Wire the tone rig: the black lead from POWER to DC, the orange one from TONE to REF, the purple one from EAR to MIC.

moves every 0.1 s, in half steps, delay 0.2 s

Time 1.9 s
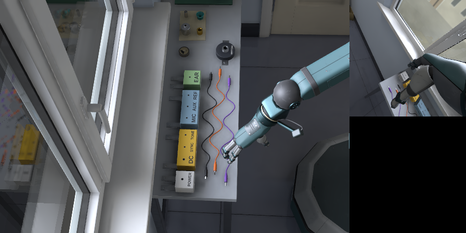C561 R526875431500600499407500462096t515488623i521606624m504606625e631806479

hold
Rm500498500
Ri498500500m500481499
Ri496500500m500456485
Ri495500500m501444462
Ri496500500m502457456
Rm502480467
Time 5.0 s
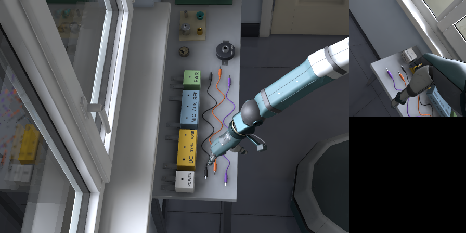C561 R512920447514599504404514475072t515488623i516605624m506544574e603815474

R502544501
R502544501
R500540500
R500532500
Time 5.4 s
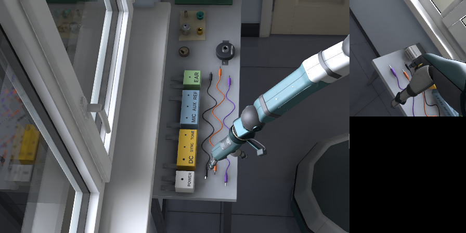C561 R513930447514599504404514475072t515488623i516605624m506544574e598817473

R502522501
R508512506
R513504510500502500500
R516500514
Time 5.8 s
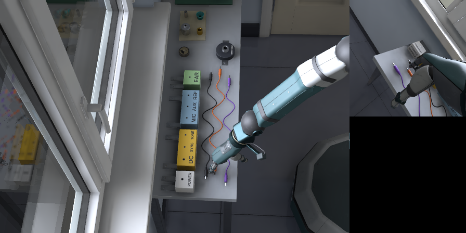C561 R513935447514599504404514475072t515488623i516605624m506544574e596819472

R515500515500504500500
R516500518
R516500518500502500500
R515500515500502500500
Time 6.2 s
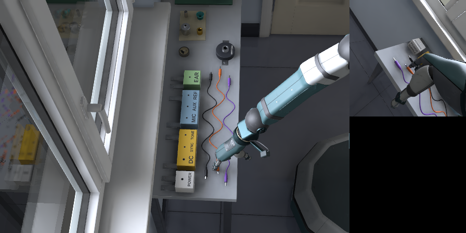C561 R516935450514599503404514477072t515488623i516605624m506544574e597818473

R510498511500502500500
R502488505
R490476498
R477478492
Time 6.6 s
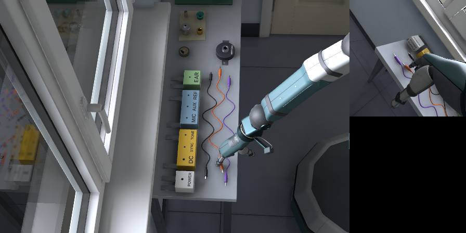C561 R519934453513599503403514479072t515488623i516605624m506544574e600816474

R466486487
R456494485500498500500
R453498483
R460508487
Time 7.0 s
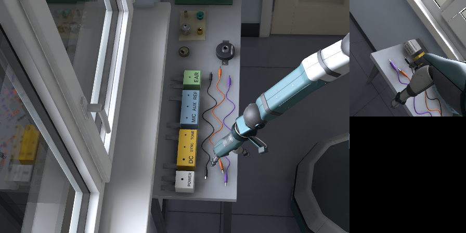C561 R512931450514599503403514478072t515488623i516605624m506544574e598818474

R471514491
R486516496
R499518497
R508512497500498500500
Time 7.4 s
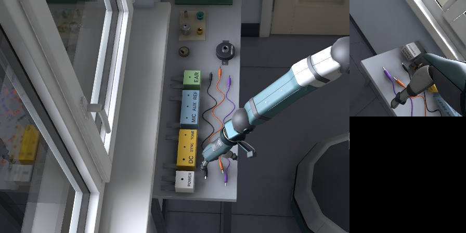C561 R505933448514599503404514478072t515488623i516605624m506544574e592821472

R516504494
R521500492500498500500
R523500493500498500500
R520500494500498500500
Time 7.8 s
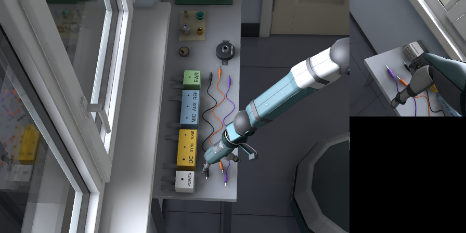C561 R508935447514599503404514477072t515488623i516605624m506544574e593821472

R516498494500498500500
R509500495500498500500
R503500497
hold
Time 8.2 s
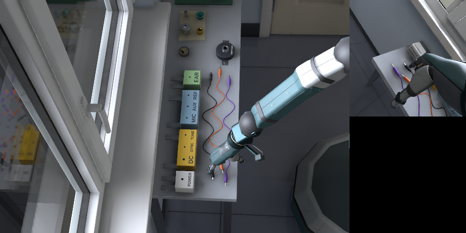C561 R512935446513599503404514475072t515488623i516605624m506544574e595820471

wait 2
R503500499
R505498498
R504486500
R506474501
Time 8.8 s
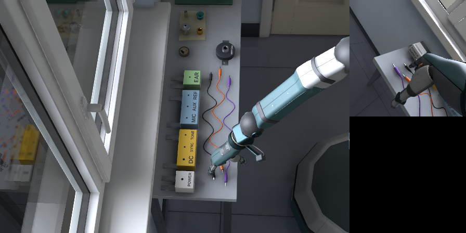C561 R512935445514599503404514475072t515488623i516605624m506544574e595819471

R523478503500498500500
R540490504
R543500506
R538506504
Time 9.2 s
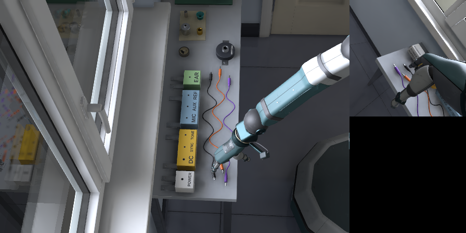C561 R517931446513599504404514474072t515488623i516605624m506544574e601816473

R525514502
R510518502
R502514510
R498504514500502500500
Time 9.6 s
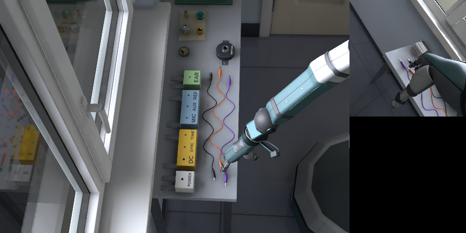C561 R523933447513599503404514474072t515488623i516605624m506544574e603815473

R497498516500504500500
R497498516500504500500
R498500510
hold
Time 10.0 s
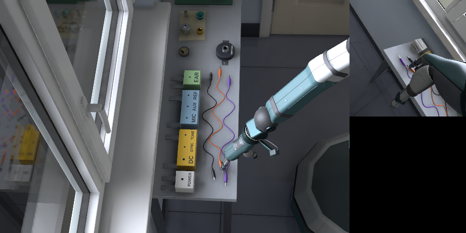C561 R522934450514599503404514476072t515488623i516605624m506544574e602815474

hold
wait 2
R501500494500498500500
R504500486
R504502486500498500500
